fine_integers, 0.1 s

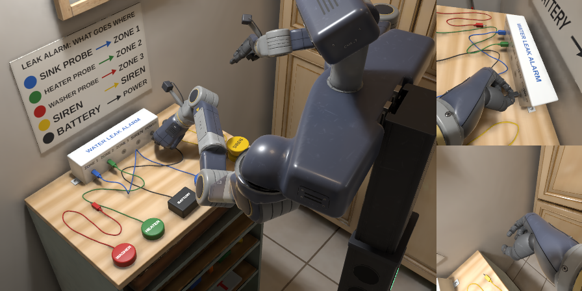R 489 -358 226, 67 18 -72, 26 -97 0, 12, tips 15 27 124, 15 66 125, 6 44 74, -10 40 66, -22 39 60. L 617 -97 40, 63 -35 -69, -12 -93 35, 0, tips 12 -36 124, 16 -57 127, 6 -45 63, -10 -43 56, -22 -42 51. Base. Camera -196 806 1072, 40 -62 -67, -85 -53 -2
48887,-35790,22575,-27995,-3685,-11279,1230,1478,2723,12419,1495,6551,12515,636,4356,7427,-1011,4035,6583,-2172,3916,5972,61734,-9742,4030,25857,113,9678,0,1237,-3603,12402,1574,-5690,12667,624,-4475,6309,-986,-4297,5567,-2184,-4196,5102,0,0,0

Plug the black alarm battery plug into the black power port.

48958,-35869,22515,-27992,-3679,-11269,1242,1487,2708,12422,1465,6604,12520,623,4345,7399,-1019,4043,6550,-2147,3917,5987,62293,-10320,4106,25770,42,9717,0,2156,-7499,10305,2545,-1451,10016,622,-4477,6300,-1000,-4241,5586,-2149,-4195,5100,17,-10,-3
